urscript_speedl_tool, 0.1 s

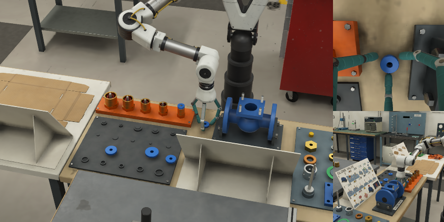R 135 1440 1610, 0 100 0, 72 0 -69, 46, tips 0 -29 200, 26 15 200, -25 15 200. Base. Camera 1445, -1 65 76, 100 2 0

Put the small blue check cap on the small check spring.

speedl(in_tool([0.000, 0.000, 0.000, 0.00, 0.00, 0.00]), a=5)
rq_move(209)
set_thumb([0.000, 0.000, 0.000])
set_index([0.000, 0.000, 0.000])
set_middle([0.000, 0.000, 0.000])
set_base([0.000, 0.000, 0.00])
